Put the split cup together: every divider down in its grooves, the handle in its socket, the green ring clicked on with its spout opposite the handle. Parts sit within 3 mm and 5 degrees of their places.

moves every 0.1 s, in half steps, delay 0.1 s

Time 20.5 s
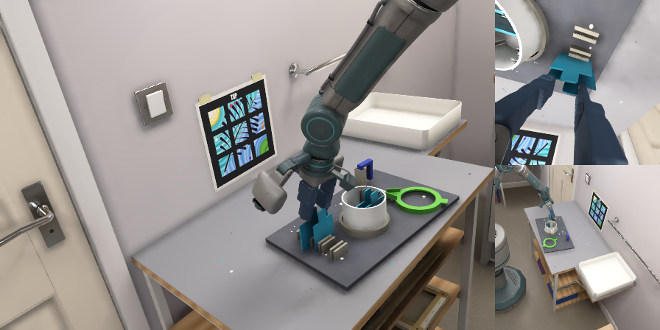C526 R510630441480595525421499439038e580503386

hold
hold
R503494499
R503484499
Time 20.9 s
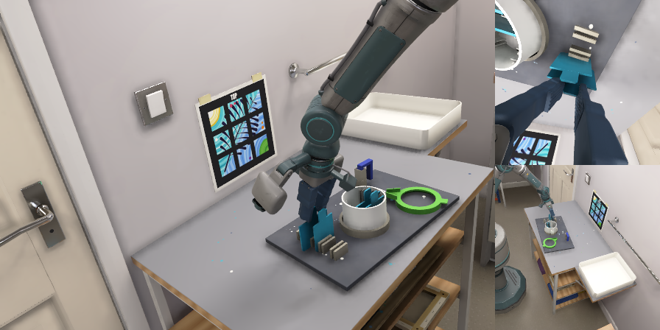C526 R509631441480595525421499439023e580504386

R501466498
R501438498
R501414498
R506398501
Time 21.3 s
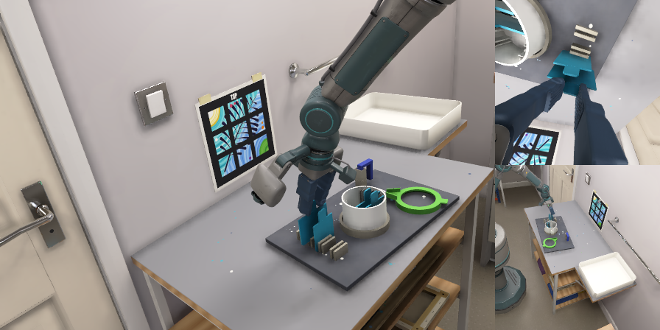C526 R510626441480595525421500439023e583501384

R515398506
R544424520
R573456533
R593484542
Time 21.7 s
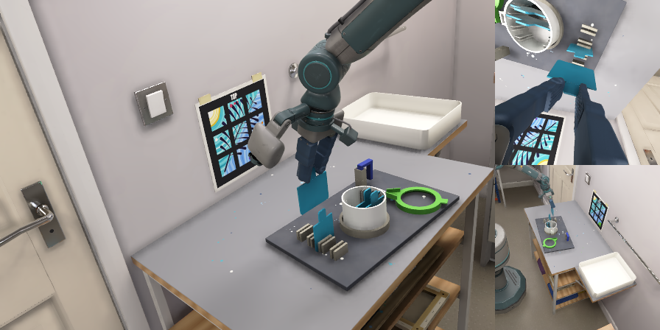C526 R513606443480595525421499439023e593495379

R597496544501500498500
R592510541
R579520536
R552526523
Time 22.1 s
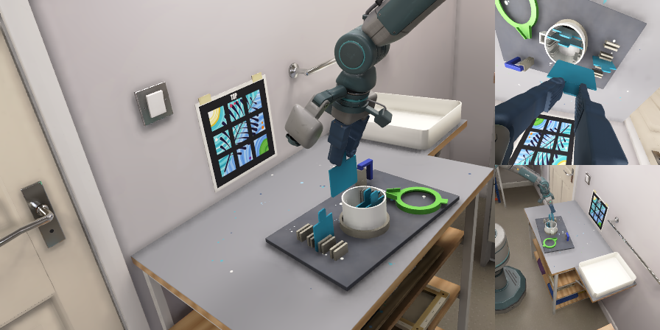C526 R532605452480595525421499438023e602492379

R525528509
R505518499
R500506496500500500500
hold
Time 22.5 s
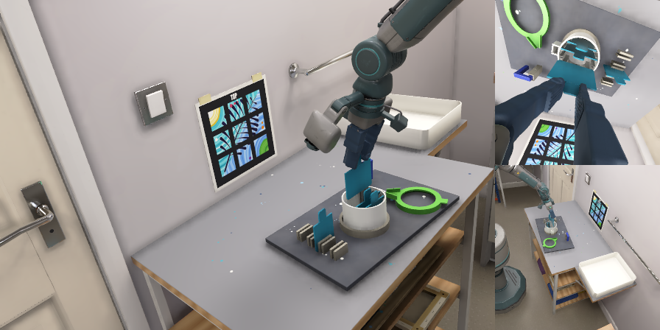C526 R538610455480595525421500438023e603493381

hold
R501498498
R501502498
R503510499
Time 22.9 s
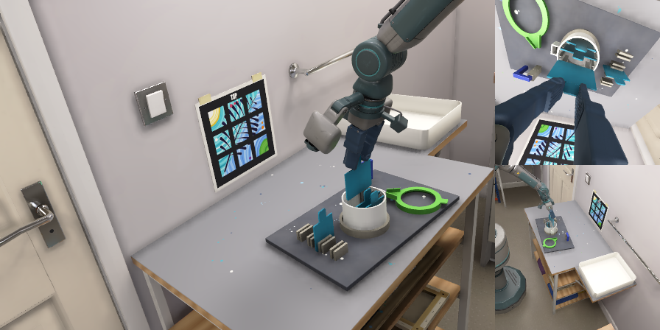C526 R538610455480595525421500438023e603493381

R504516498
R504518498
R501518498
R501522498
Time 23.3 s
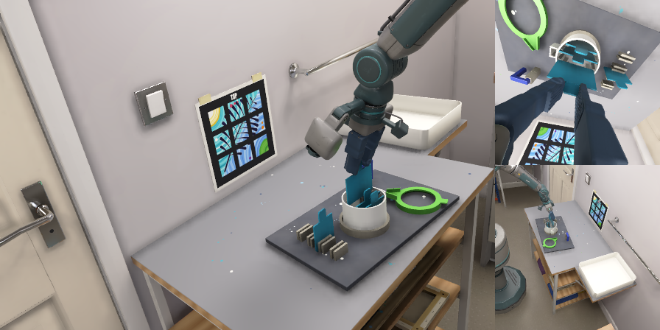C526 R539613455480595525421500438023e602493383

R501532498
R501542498
R502548497
R502548497
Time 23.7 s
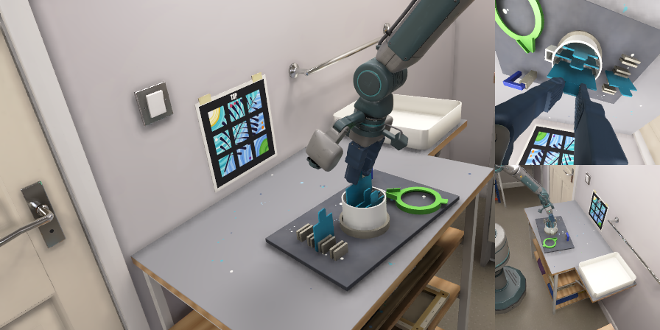C526 R539620455480595525421500438023e599495386

R502542497
R503532499
R503518499
hold
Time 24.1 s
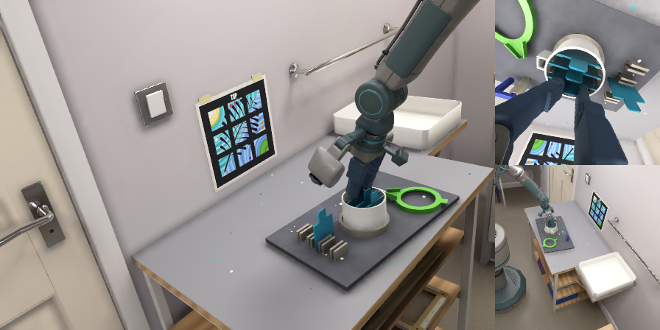C526 R539629455480595525421500438023e595498390

R502500497
hold
hold
R501498498500500500515
hold
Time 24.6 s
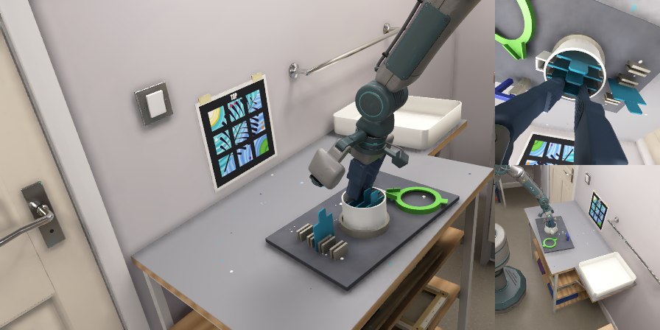C526 R539630455480595525421500438023e595498390

hold
hold
R501498498
hold
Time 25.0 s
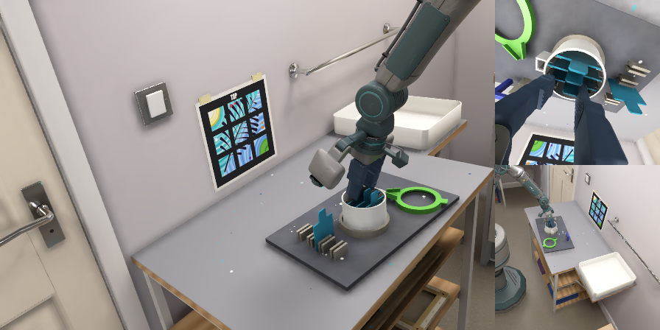C526 R539630455480595525421500438038e595498391

R499490497
R498476496
R488458489500498500500
R475442479500496500500
R451448465500494500500
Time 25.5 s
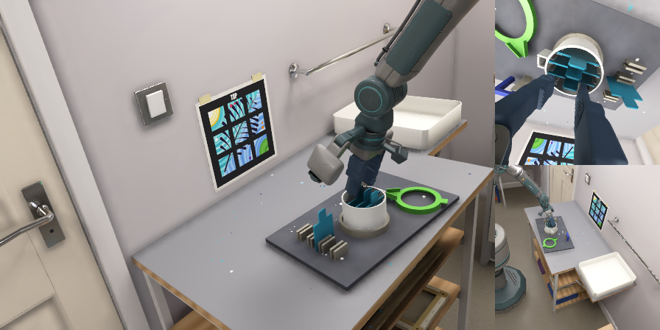C526 R538626454480595525422500438038e596497388

R429472450500492500500
R416496441500492500500
R413502439500490500500
R429502448500492500500
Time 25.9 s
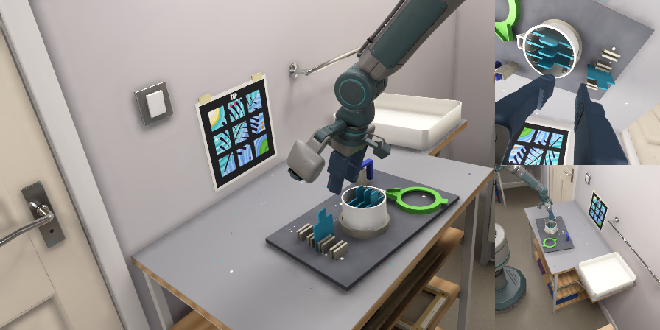C526 R527619447479595524424500435038e593496383

R451506465499494502500
R476508482
R492504493499498502500
hold
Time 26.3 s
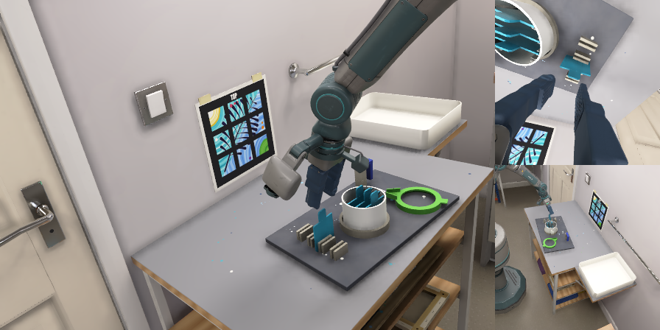C526 R514621438478595523427500431038e588498382

hold
R503512499
R503528499
R503540499
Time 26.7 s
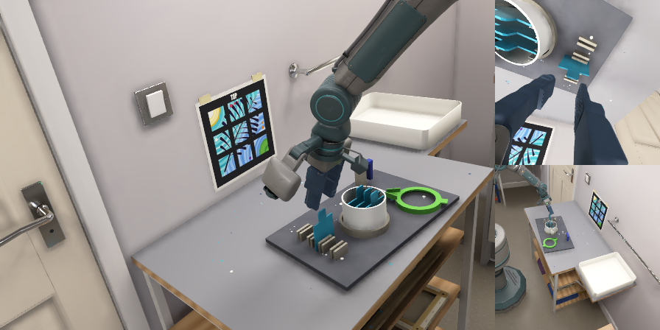C526 R514622438478595523428500431038e587498382

R503540502
R504528500
hold
hold
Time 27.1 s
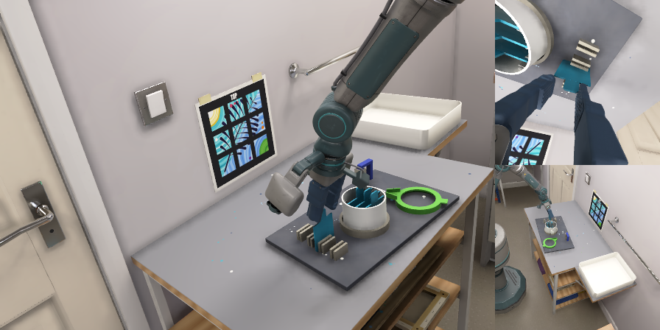C526 R514630438478595523428500431038e583501385

hold
R501498498500500500462
hold
hold
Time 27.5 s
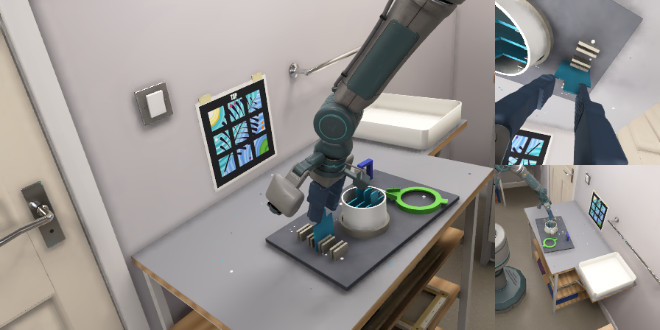C526 R514630438478595523428500431038e583501385

hold
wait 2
R501488498
R501472498
R501442498
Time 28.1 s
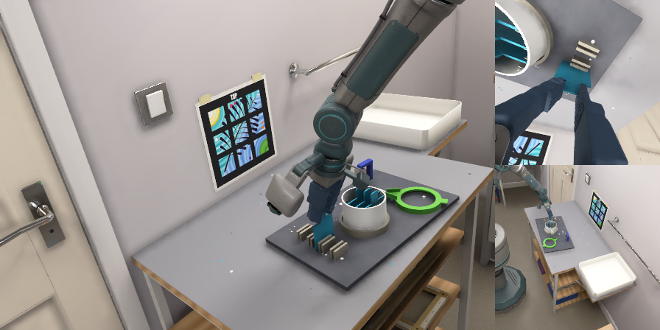C526 R514630438478595523428500431023e583501385

R503408499
R509390508
R521392519500504500500
R543420541500506500500
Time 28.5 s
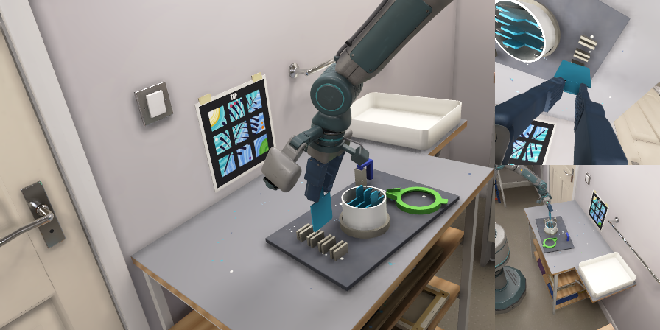C526 R514617438478595523428500431023e591496379

R566458566500508500500
R582492579500510500500
R584510583501512498500
R567520564501510498500
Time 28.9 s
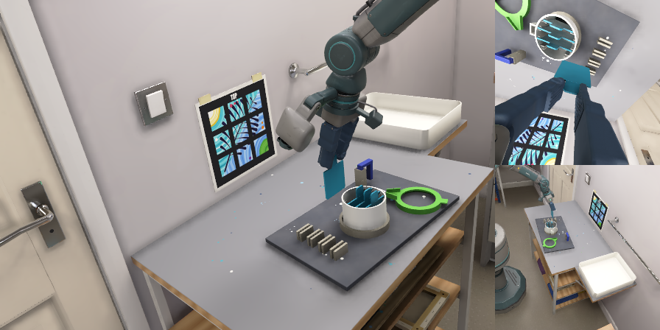C526 R526604450478595524424499435023e600493379

R540532535
R515530511
R503516499
hold
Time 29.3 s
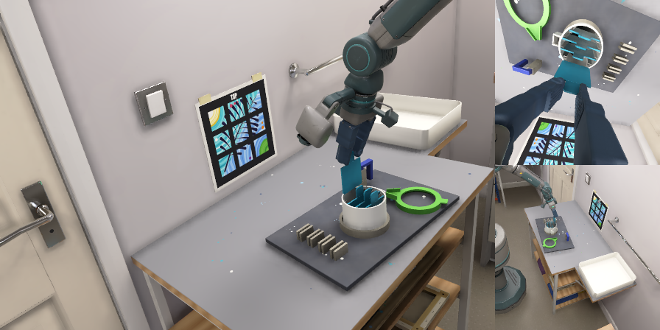C526 R535610459480595524422499438023e600494384

R502496497
hold
R501500498
R502506497
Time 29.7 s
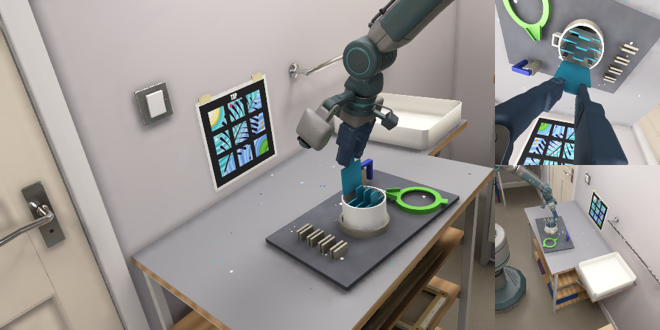C526 R535610459480595525422500438023e600494384

R504512498499500502500
R504516498
R503518499
R499520497
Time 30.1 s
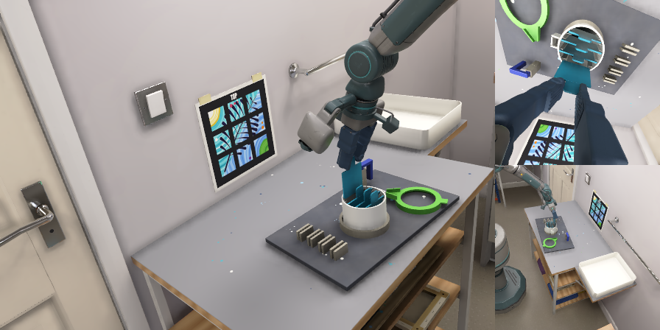C526 R536612459479595524422499438023e600495385

R500526496
R502536497
R502546497
R501550498
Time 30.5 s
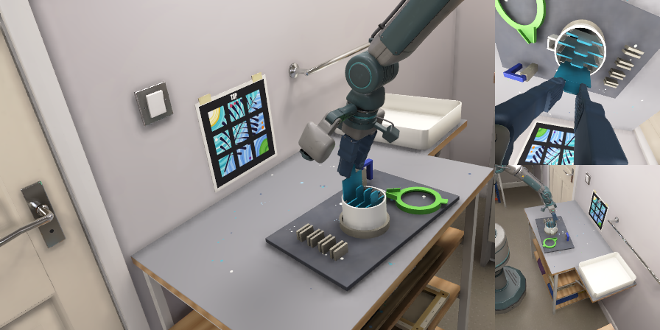C526 R536617459479595524422499438023e598496388

R501548498
R501536498
R502524497
R502512497
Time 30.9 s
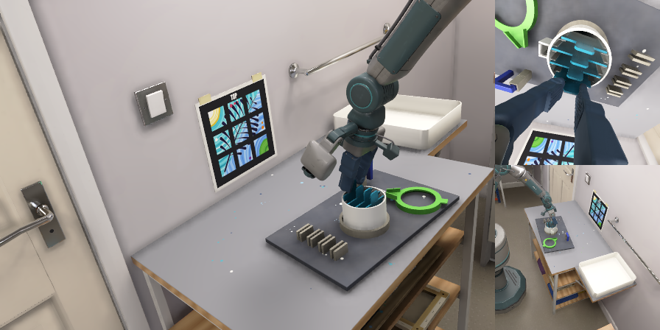C526 R536628459479595524422499438023e594499392

hold
hold
R501498498498500499515
hold
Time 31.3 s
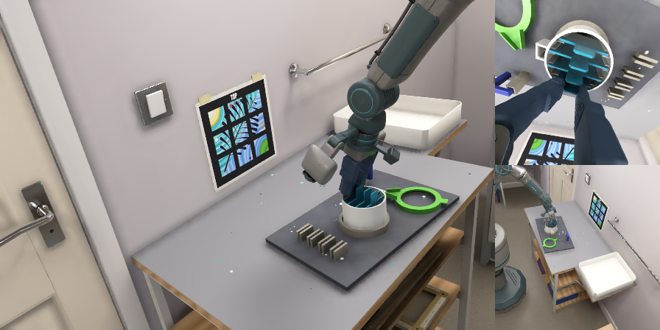C526 R536629459479595524422499438023e593500393

R501498498500500500500
hold
R501494498
R499480497
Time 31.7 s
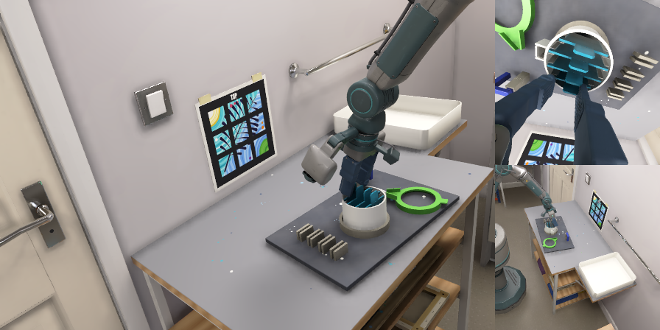C526 R536630459479595524422499438038e593500393

R498460496500502500500
R502436504497510501500
R509426517492520502500
R519444539485540505500
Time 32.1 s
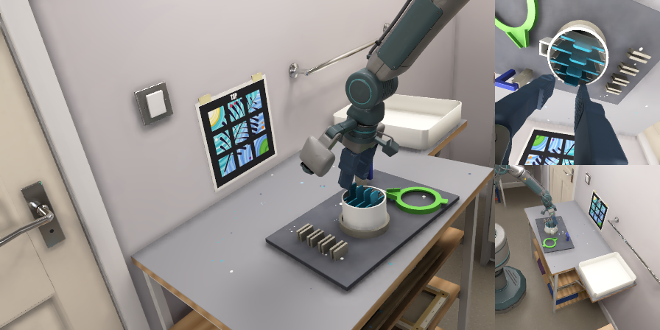C526 R535623459480595524420498440038e596498390

R528472555480558507494
R535494568475572507500
R535498571475576507500
R536498569477576503500
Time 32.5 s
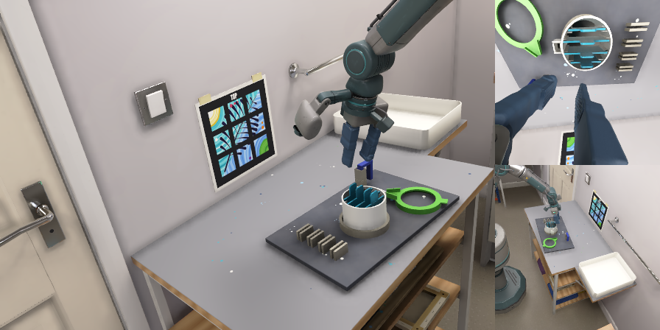C526 R540615469483597518404488473032e598499394

R537498568478576501500
R536498569481576501500
R536498569482576499500
R535500568483576497500
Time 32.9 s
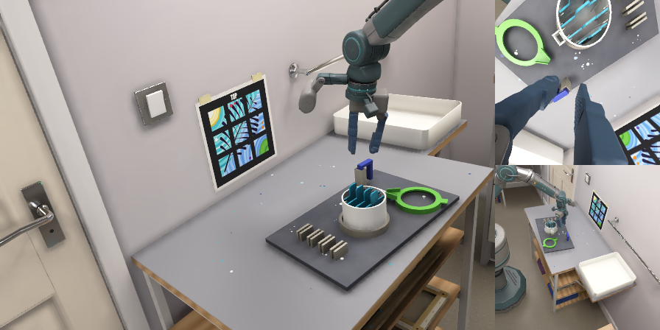C526 R547616482488599510403486522032e597505406

R534506566484572496500
R527524553489560496500
R522542538492544498500
R512548519497524498500
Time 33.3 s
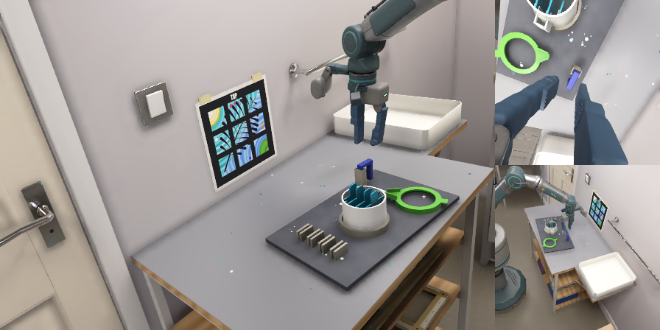C526 R555618497494600502431494572032e597514418

R506542506
R499524497
hold
R499498497500500500500
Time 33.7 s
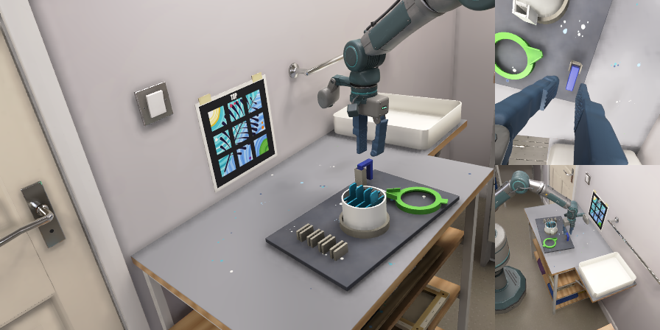C526 R556627500495600500439497579032e596519423

hold
hold
R502514497502500501500
R506530494
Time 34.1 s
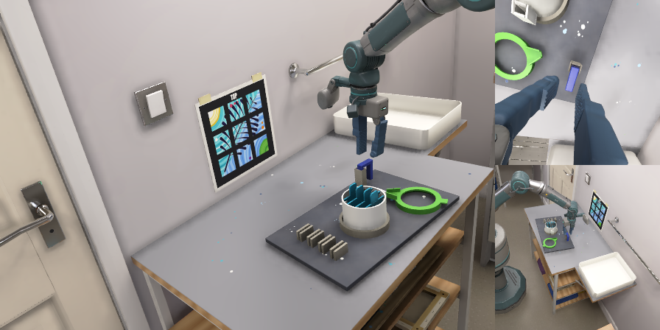C526 R556627500495600500439497579032e596520423

R507544492
R504544493
R503530495
hold
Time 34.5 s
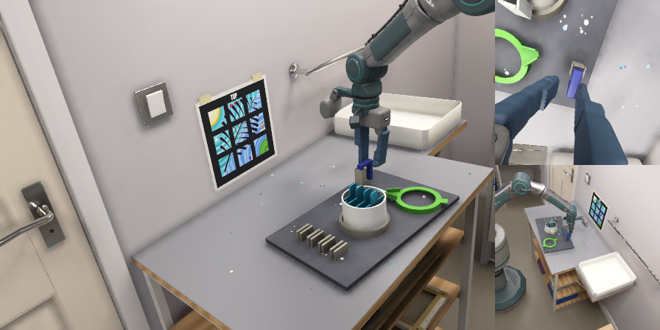C526 R557635500494600501439496579032e595522425

hold
hold
R499498497500500500468
hold
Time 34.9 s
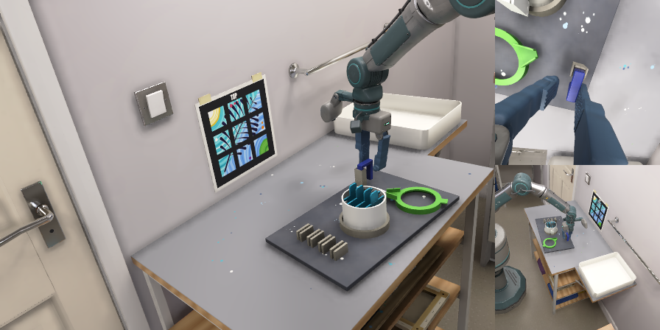C526 R557636499494600501439496579032e595522425

hold
hold
hold
hold
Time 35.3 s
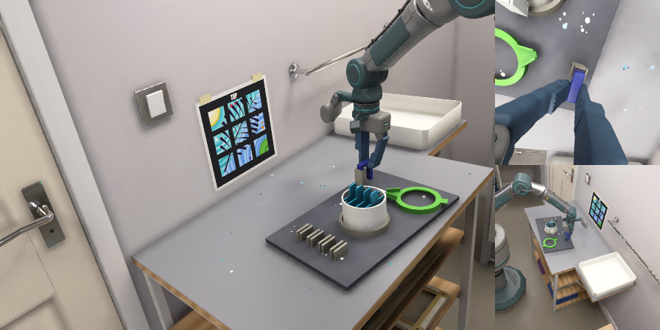C526 R557637499494600500439496579015e595522425

R501486498
R503468499
R504446489
R506430473
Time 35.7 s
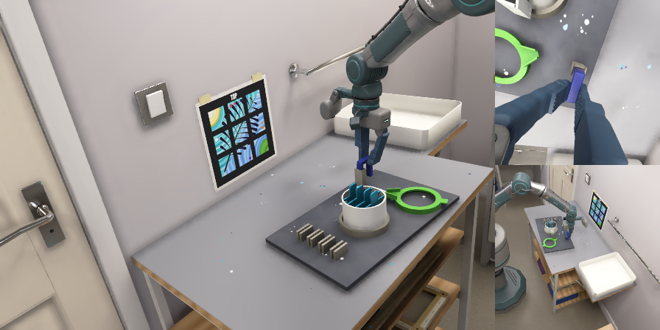C526 R557633499494600500439496579015e595521424

R510434441501500498500
R511460407502500497500
R514486383503500495500
R514498379501498494500
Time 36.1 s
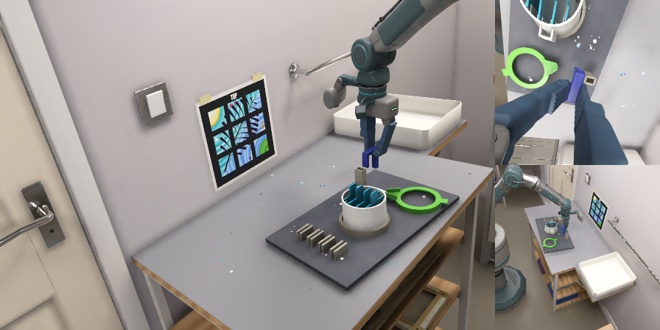C526 R559623486495600502439495579014e598511414

R512504399
R507516435
R504520468498500499500
hold
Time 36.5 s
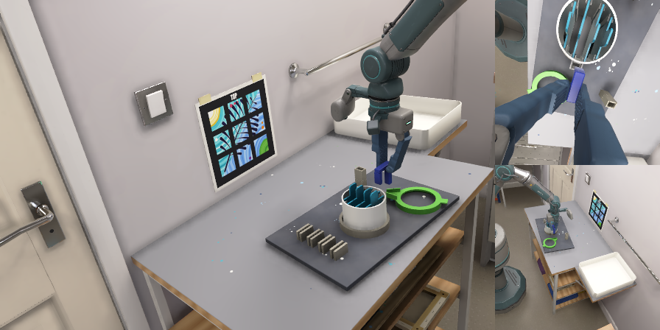C526 R560625470497600503438496579014e600502402

R500502496
hold
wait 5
R499502497
R501508498498500499500
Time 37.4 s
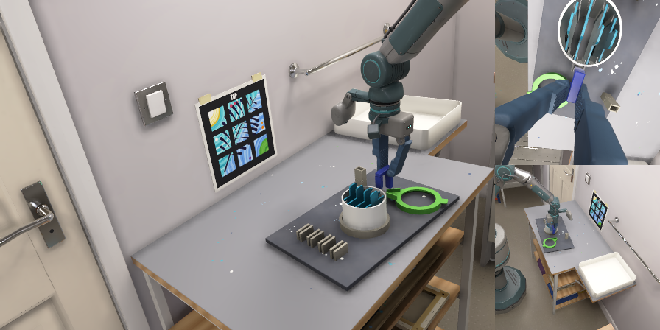C526 R561627468498600502438497579014e599503402

R502512497
R501512498
R500512496
R500510496503500499500
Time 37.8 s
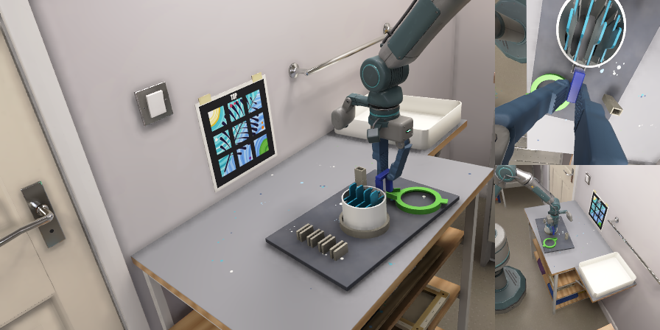C526 R561630469498600501438498579014e598504404

R500506496
hold
hold
hold
R501510498499502497500
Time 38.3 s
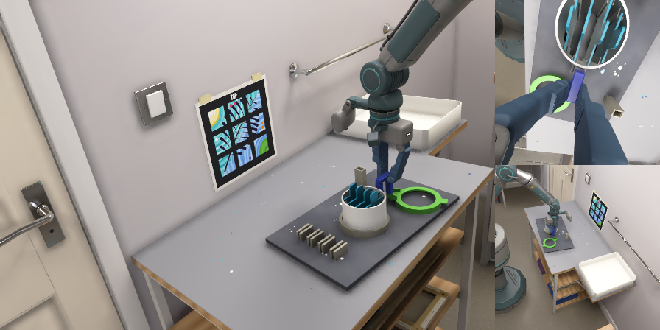C526 R560631468498600502438497579014e598504404

R502520497
R500528496
R500526496501500498500
R500520496502500497500
